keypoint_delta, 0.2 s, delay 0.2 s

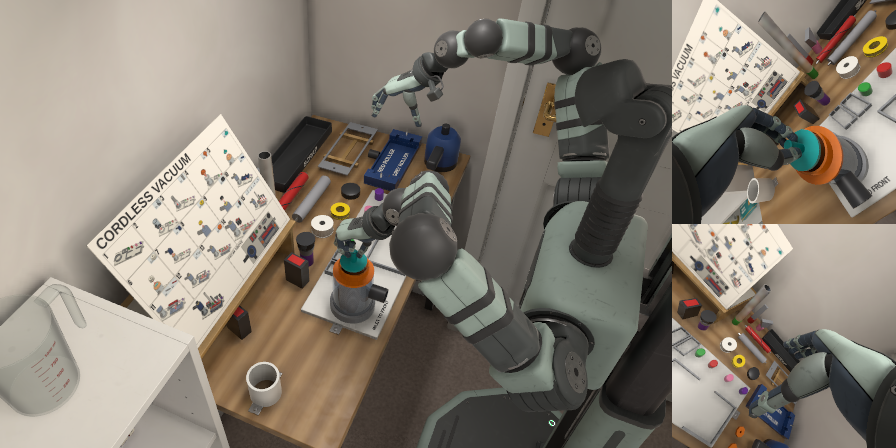R 129 731 1046, 0 100 0, -91 0 41, 81, tips 13 -10 103, 18 89 104, 3 90 105, -11 90 102. L 33 896 800, 1 100 0, 91 -1 -41, 7, tips 13 -28 105, 20 -47 106, 5 -49 105, -9 -35 51. Base. Camera 1092, 0 71 70, 100 0 0

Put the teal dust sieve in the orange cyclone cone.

R500500500500500501500500501 L500516500493500503506500497t501495499i499502499m501503499r500500500 B500500500
